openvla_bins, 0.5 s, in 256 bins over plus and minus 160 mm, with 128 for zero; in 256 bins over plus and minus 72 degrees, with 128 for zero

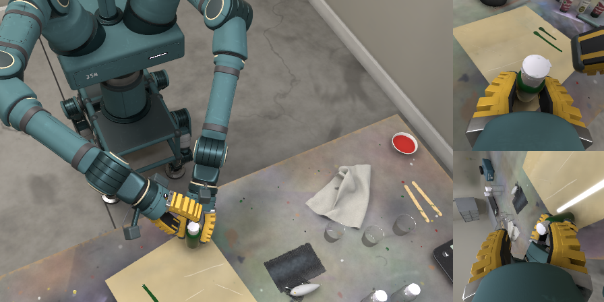R -89 148 987, 73 53 43, -67 42 61, 55. L -77 195 1072, -20 98 1, -98 -20 4, 31. Camera 1061, 8 -53 -84

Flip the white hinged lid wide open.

143 135 142 128 128 128 158 127 128 128 128 128 128 11
